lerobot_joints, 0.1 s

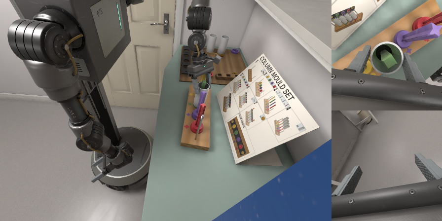R joints -2 6 -22 34 -67 -106 79, 16 -327 587, -71 -60 -37, -47 79 -39, 110. L joints 105 9 -117 108 -47 -12 -40, 523 2 1005, 29 -29 -91, -72 -69 -1, 64. Torso joints 804. Base. Camera 447 -599 1487, -11 66 -74, 98 18 2
{"right_j1.pos": -2.0, "right_j2.pos": 6.0, "right_j3.pos": -21.7, "right_j4.pos": 34.3, "right_j5.pos": -67.2, "right_j6.pos": -106.3, "right_j7.pos": 79.4, "right_grip.pos": 100, "left_j1.pos": 105.0, "left_j2.pos": 9.2, "left_j3.pos": -117.3, "left_j4.pos": 108.1, "left_j5.pos": -46.8, "left_j6.pos": -12.2, "left_j7.pos": -40.2, "left_grip.pos": 58, "t1.pos": 803.9, "forward.pos": 0.0, "left.pos": 0.0, "turn_left.pos": 0.0}

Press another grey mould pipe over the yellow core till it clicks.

{"right_j1.pos": -2.0, "right_j2.pos": 6.0, "right_j3.pos": -21.7, "right_j4.pos": 34.3, "right_j5.pos": -67.2, "right_j6.pos": -106.3, "right_j7.pos": 79.4, "right_grip.pos": 100, "left_j1.pos": 105.0, "left_j2.pos": 9.2, "left_j3.pos": -117.3, "left_j4.pos": 108.1, "left_j5.pos": -46.7, "left_j6.pos": -12.2, "left_j7.pos": -40.3, "left_grip.pos": 58, "t1.pos": 803.9, "forward.pos": 0.0, "left.pos": 0.0, "turn_left.pos": 0.0}
